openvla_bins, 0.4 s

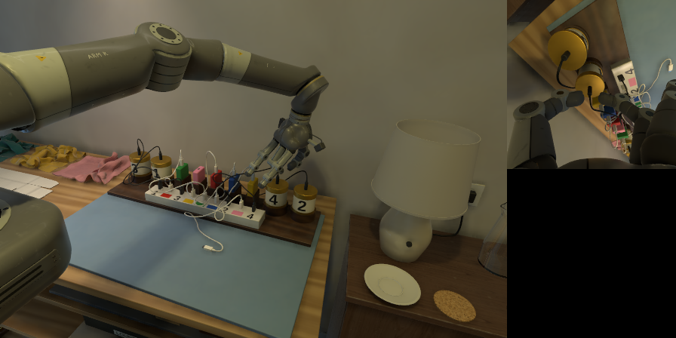R 99 5 976, -16 81 57, -76 26 -59, 22, tips 0 -24 158, 30 125 157, 0 21 160, -30 125 157. Base. Camera 627, 4 -89 -45

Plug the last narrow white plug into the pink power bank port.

122 120 117 128 133 130 25 128 131 127 128 126 130 128 123 127 128 125 131 128 128 128
